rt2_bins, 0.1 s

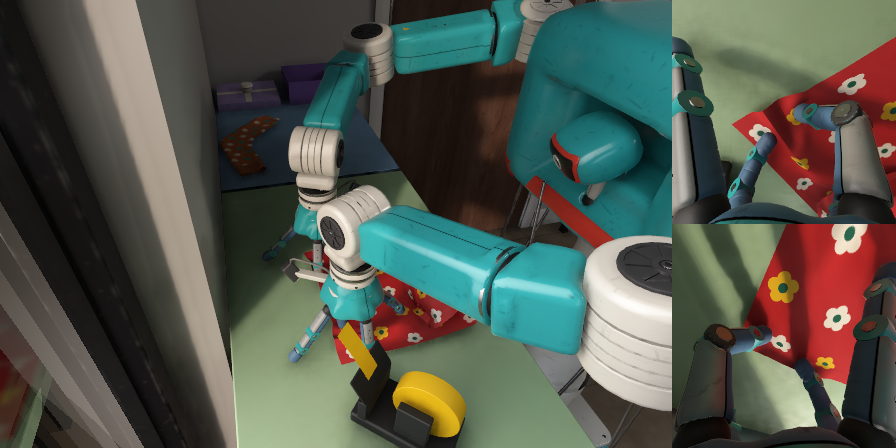R 506 -113 11, 1 1 -100, 27 96 1, 34, tips 0 -23 122, 89 0 115, 0 24 122, -91 0 113. L 499 53 10, 0 -2 -100, 23 -97 2, 26, tips 0 21 121, 90 0 114, 0 -19 120, -88 0 115. Camera 628 428 528, -21 -76 -62, -96 27 1

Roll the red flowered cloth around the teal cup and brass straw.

0 128 129 128 128 128 128 197 128 129 128 128 128 128 128 128 128 128 128 128 128 127 128 128 128 128 215 128 126 127 125 128 129 128 130 126 133 128 131
